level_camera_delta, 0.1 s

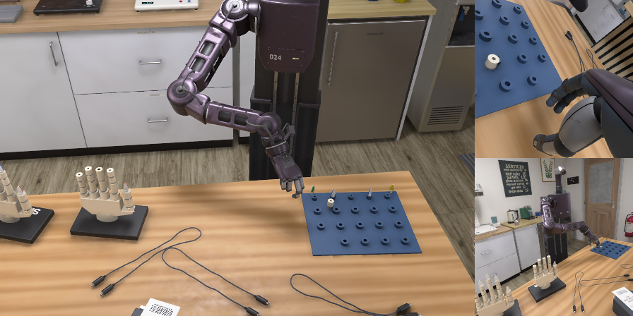R 152 924 986, 1 100 -1, 56 -1 -83, 36, tips 12 15 104, 20 64 105, 6 63 105, -9 34 55, -18 33 50. Base. Camera 1877, 0 63 77, 100 0 0

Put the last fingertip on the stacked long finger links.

R560516503500493500501t500500500i500500500m500500500r500500500l501500499 B500500500
